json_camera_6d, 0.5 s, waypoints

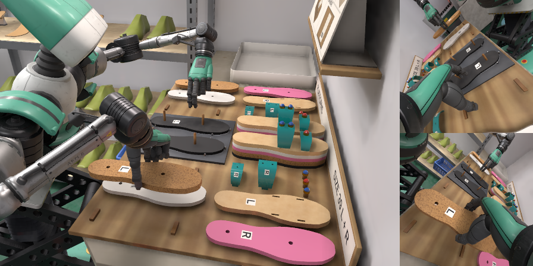R -121 86 765, 0 87 50, 21 -49 85, 69, tips 16 5 125, 24 87 126, 6 90 125, -10 42 56, -22 41 51. L -13 -121 1178, 0 86 52, 21 -50 84, 79, tips 15 -1 125, 23 -96 126, 6 -95 126, -10 -40 65, -21 -39 59. Base. Camera 581, 0 -86 -51
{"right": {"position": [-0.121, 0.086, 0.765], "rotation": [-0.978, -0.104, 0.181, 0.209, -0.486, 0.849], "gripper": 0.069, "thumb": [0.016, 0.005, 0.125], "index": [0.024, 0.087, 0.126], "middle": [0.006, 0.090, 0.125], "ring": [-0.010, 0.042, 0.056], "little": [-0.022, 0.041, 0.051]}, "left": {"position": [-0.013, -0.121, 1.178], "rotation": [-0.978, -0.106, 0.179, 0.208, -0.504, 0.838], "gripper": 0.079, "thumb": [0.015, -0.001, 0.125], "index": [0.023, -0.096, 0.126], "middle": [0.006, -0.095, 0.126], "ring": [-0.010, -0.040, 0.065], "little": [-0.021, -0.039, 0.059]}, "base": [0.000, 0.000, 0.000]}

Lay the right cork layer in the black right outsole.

{"right": {"position": [-0.093, 0.022, 0.866], "rotation": [-0.978, -0.100, 0.182, 0.207, -0.493, 0.845], "gripper": 0.054, "thumb": [0.016, 0.034, 0.122], "index": [0.023, 0.074, 0.126], "middle": [0.006, 0.074, 0.123], "ring": [-0.010, 0.044, 0.056], "little": [-0.021, 0.041, 0.052]}, "left": {"position": [0.006, -0.181, 1.279], "rotation": [-0.978, -0.111, 0.175, 0.207, -0.499, 0.841], "gripper": 0.086, "thumb": [0.015, 0.004, 0.125], "index": [0.023, -0.097, 0.125], "middle": [0.006, -0.097, 0.126], "ring": [-0.010, -0.040, 0.066], "little": [-0.021, -0.039, 0.060]}, "base": [0.000, 0.000, 0.000]}
